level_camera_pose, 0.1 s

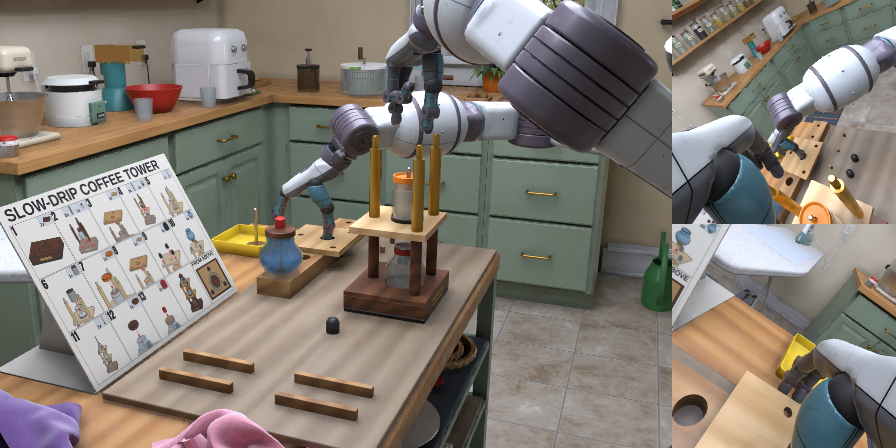R -65 497 1539, 6 100 -2, -93 7 36, 75, tips 22 10 153, 34 106 155, 9 106 154. L 129 206 1285, -2 100 1, 52 1 -86, 43, tips 21 -15 153, 21 -101 155, 9 -54 93. Base. Camera 559, 0 30 96, 100 0 0
R484624635506600498407507536075t500500500i500500500m500500500 L532551571498600501552501414043t500500500i500500500m500500500 B500500500

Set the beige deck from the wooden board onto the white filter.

R484624635506600498407507536064t500507500i500495500m500495500
